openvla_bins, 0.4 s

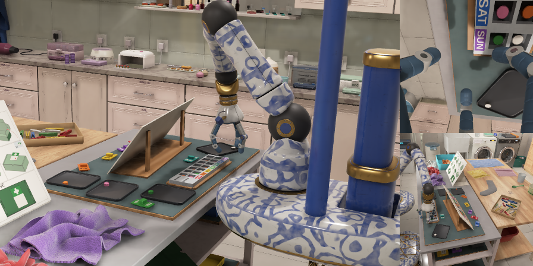R 108 47 1909, 9 96 26, -58 -16 80, 71, tips 0 -43 145, 38 22 146, -38 22 146. Base. Camera 608, 4 -96 -26

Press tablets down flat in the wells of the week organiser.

126 128 123 128 128 128 127 128 128 128 128 128 128 128 128 128 128 128 128
